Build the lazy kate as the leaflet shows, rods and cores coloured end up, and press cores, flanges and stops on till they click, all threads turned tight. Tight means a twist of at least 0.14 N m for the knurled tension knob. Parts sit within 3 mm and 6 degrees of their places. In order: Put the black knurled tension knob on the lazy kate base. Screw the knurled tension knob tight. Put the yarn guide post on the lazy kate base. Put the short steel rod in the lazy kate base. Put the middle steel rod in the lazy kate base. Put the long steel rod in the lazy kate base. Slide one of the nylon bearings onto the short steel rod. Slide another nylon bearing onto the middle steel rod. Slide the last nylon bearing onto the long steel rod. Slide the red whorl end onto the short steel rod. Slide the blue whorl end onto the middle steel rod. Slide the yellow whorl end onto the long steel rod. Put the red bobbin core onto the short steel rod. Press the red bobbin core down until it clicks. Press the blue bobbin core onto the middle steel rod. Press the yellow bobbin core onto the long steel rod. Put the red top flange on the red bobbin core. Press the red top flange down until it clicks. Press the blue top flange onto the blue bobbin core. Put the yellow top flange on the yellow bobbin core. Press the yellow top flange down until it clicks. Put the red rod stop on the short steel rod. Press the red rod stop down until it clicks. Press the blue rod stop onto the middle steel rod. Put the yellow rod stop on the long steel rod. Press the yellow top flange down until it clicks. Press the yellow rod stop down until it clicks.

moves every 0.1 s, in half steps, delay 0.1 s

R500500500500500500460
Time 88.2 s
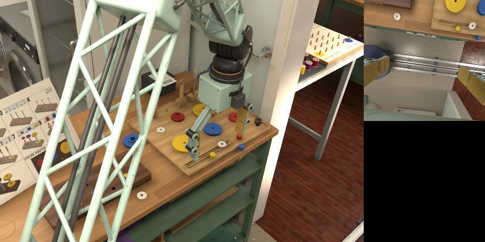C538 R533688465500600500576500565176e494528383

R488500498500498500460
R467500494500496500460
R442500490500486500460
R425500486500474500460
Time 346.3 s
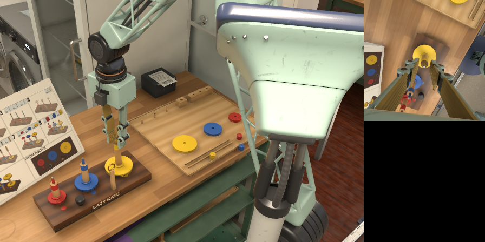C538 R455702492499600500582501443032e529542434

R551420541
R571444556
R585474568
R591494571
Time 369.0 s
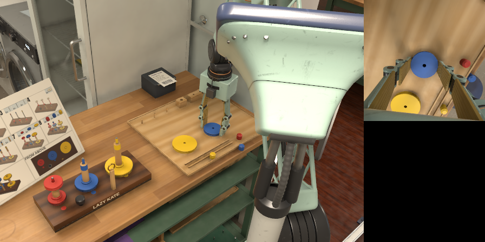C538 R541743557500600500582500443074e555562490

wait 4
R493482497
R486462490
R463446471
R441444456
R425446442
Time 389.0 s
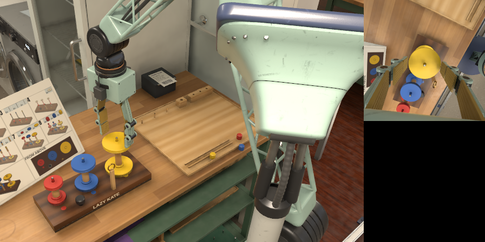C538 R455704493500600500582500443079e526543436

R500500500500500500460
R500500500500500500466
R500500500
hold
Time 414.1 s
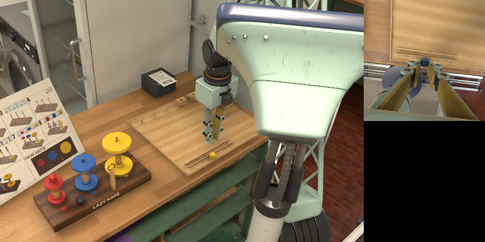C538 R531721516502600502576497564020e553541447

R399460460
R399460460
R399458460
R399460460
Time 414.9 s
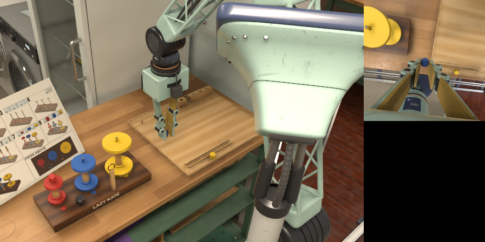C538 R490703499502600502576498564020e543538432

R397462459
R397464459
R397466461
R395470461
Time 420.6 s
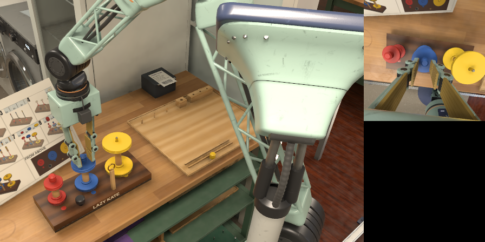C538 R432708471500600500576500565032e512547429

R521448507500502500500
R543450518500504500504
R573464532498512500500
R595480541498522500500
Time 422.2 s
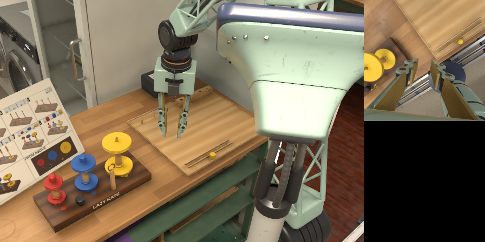C538 R505703502498600499599502485036e552536431

R604532545501540496500
R601538544501540496500
R597550542503540493500
R589560539503538493500
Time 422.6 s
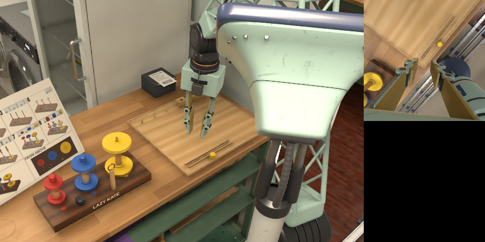C538 R525710511497600499591502458036e557538439

R575576531503530493500
R558582524503522493500
R533572515503512493500
R515552506
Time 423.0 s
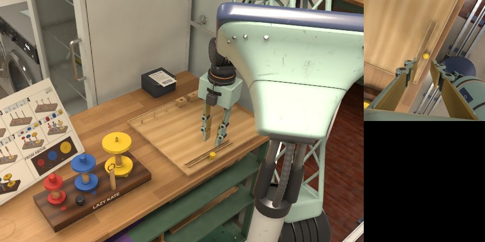C538 R538726516498600499582501443036e557543454

R504526501
hold
hold
R500502500
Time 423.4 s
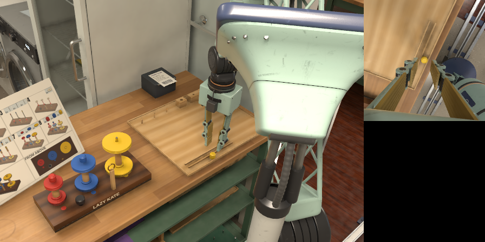C538 R538729516500600500582500443036e556544457

R500504500
R500514502500502500500
R500528502
R502544502
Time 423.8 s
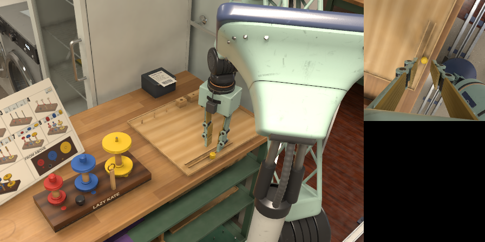C538 R538732517500600500582500443036e555545460

R502550500
R500544502
R498530502
R500514500
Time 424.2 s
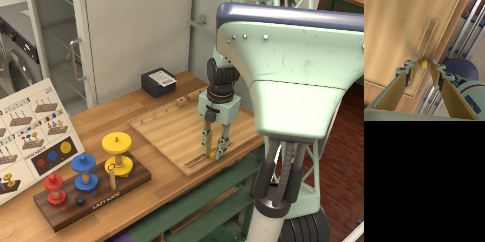C538 R538741517500600500582500443036e553549469

hold
hold
R500498498500500500464
hold
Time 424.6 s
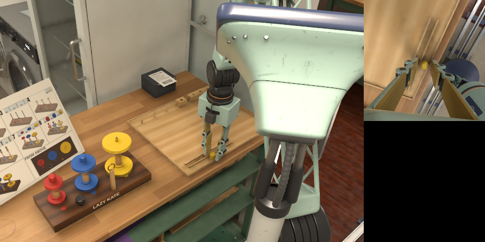C538 R538741517500600500582500443036e552549469

R500500500
hold
hold
hold
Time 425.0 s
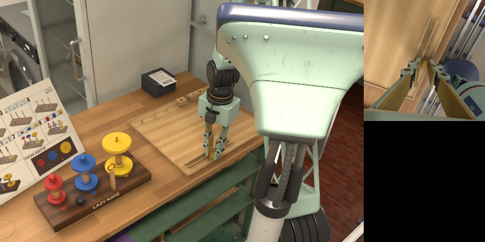C538 R538741517500600500582500443020e553549469

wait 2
R498482500
R492462497
R466444491
R437438485
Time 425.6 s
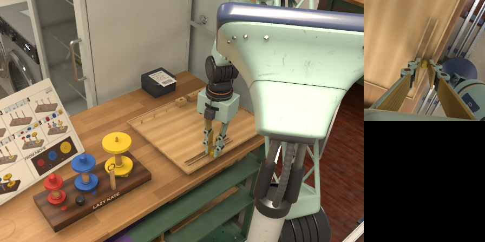C538 R536735516501600499582499442020e552547463

R416434478
R407438475
R403442476
R401444474
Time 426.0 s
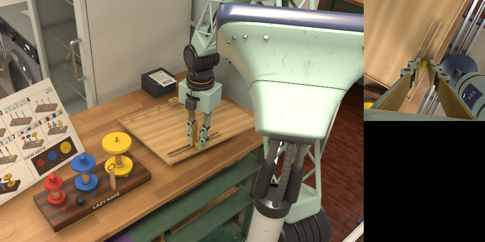C538 R518722511503600500581497442020e547542450

R401442474
R403444474
R403444474
R403446476
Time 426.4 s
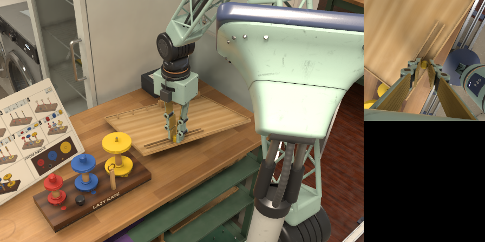C538 R498711506503600500581497442020e543540441

R403446476
R403444476
R399442476
R391442474
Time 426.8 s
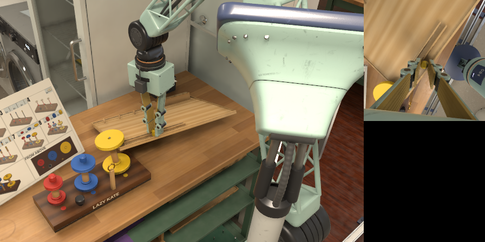C538 R480700502505600500582496443021e538540436

R391452472
R397466475
R420488480
R448506488
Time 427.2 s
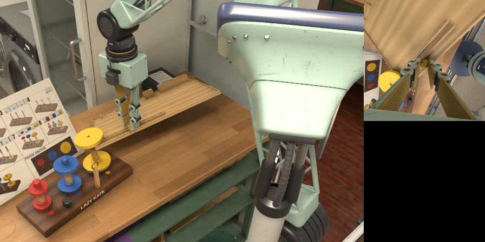C538 R462693497505600500581496442021e532541433

R473512494
hold
R492496501
hold
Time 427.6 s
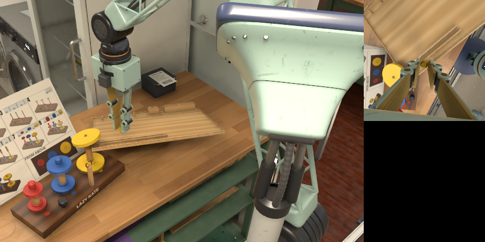C538 R458694495500600500582500443021e532541433

hold
hold
hold
hold
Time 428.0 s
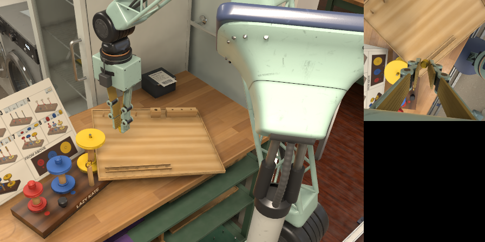C538 R459695496500600500582500443021e532541433

hold
R496510484
R489520465500504500500
R481534440500510500500
R476544423500516500500
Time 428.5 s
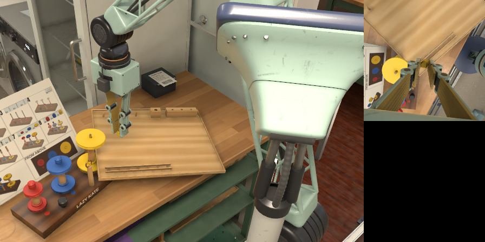C538 R457698489500600500580500440021e530541432

R473550413498520502500
R471550411498524502500
R473548411496526503500
R472550409496526503500
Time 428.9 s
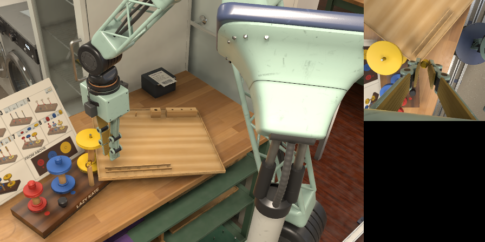C538 R451709471501600502569501428021e524542427

R473552411496526503500
R473556413496526503500
R474564417496526501500
R477568425496524503500
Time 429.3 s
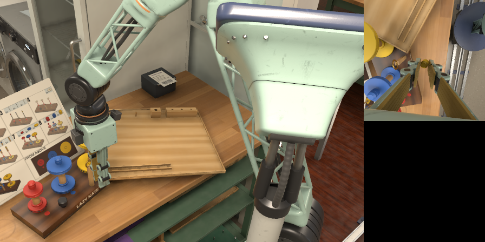C538 R445720453501600502555501416021e514545423

R481578438496522503500
R485576454496518503500
R490566473496512503500
R496546488
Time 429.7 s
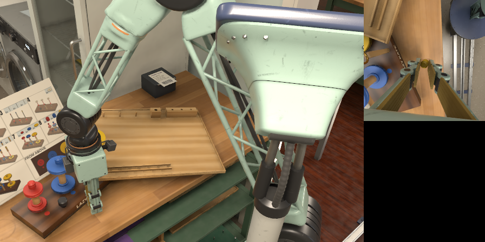C538 R442736443501600501543501410021e501551422

R500522498
hold
hold
hold
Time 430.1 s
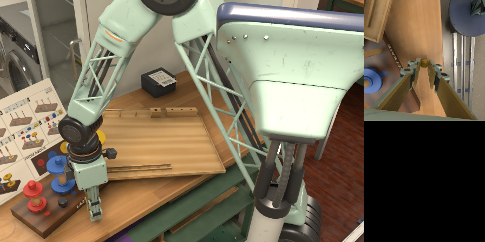C538 R442738443500600500543500410021e499552423

R500506500
R500512500
R500514500
R500512500
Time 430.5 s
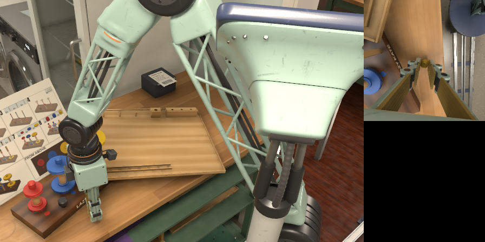C538 R442740443500600500543500410021e497553424

R500512500
R500512500
R500508500
hold
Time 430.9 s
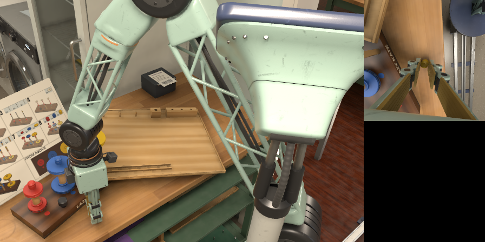C538 R442742443500600500543500410021e496554424

hold
R500506500
R500510500
hold
hold
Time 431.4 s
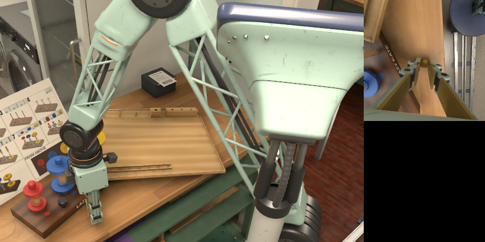C538 R442742443499600501543501410021e496554424

R500506500
R500502500498500498515
R500500500
R500500500500500500500
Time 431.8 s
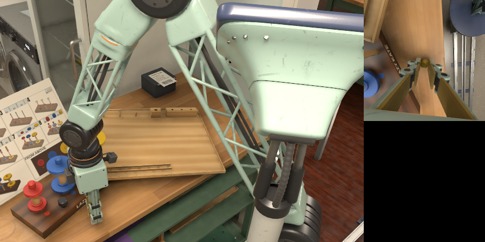C538 R442742443500600500543500410029e495554425

hold
hold
R500500500
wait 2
R500482500
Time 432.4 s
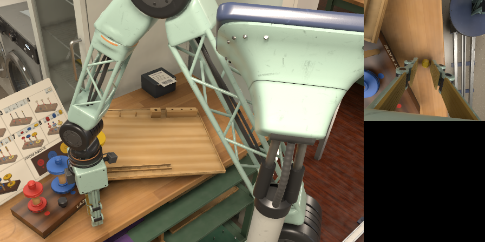C538 R442742443500600500543500410036e496554424

R500462502
R506436511500502502500
R510426525498504502497
R519424550499508504500
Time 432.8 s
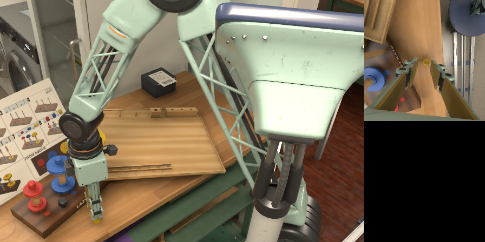C538 R443731445499600500542501409036e506548422

R525436573499512504500
R532454590497514507500
R535468598499514506500
R538480604501512506500
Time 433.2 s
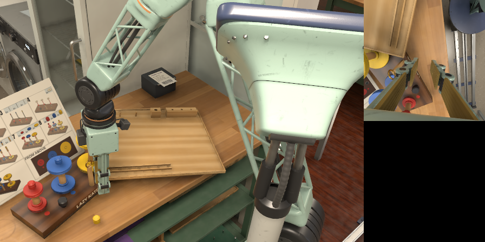C538 R449720462493600497533500406033e519544428

R540486603501512504500
R537496602501512504500
R534506592503512504500
R524518567502508502500
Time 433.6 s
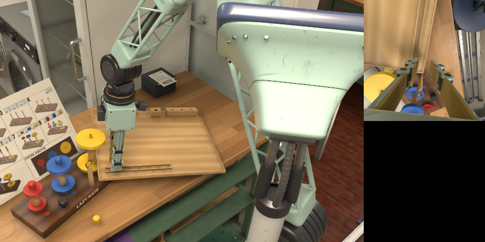C538 R457719482488599496526499403033e525544437

R516526540504504499500
R504522516
hold
hold
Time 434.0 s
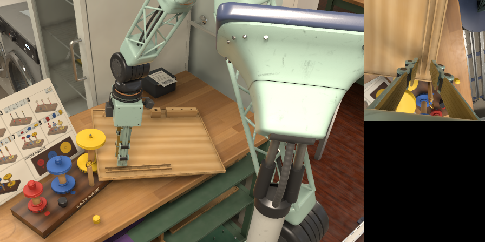C538 R458722487488599497524500403033e524546442

hold
R500514500
R498528500
R496540501
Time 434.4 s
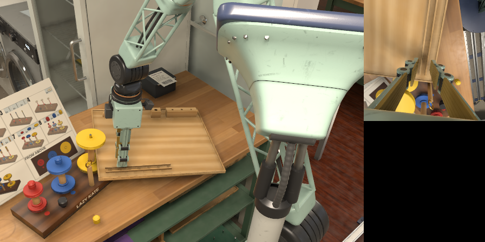C538 R458725487489599498524500403033e522547442

R496540499
R496534499
R498524498
R498516500
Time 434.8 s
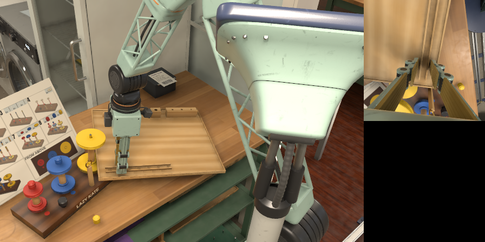C538 R457732487489599497524500403033e517550446

R500514498
hold
hold
R498510500
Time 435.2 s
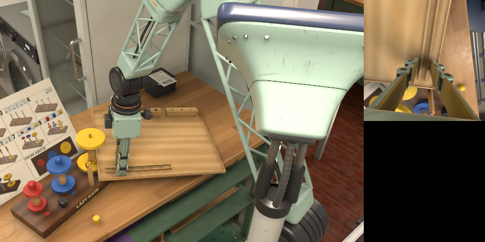C538 R457733487488599498524500403033e516550447

hold
hold
R500506498
R500504500500500500490
R500502500500500500490
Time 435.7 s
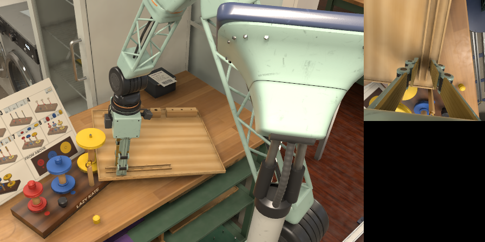C538 R457733487488599497524500403033e517550447

R500502500500500500490
hold
R498502500500500500490
R498502500500500500490
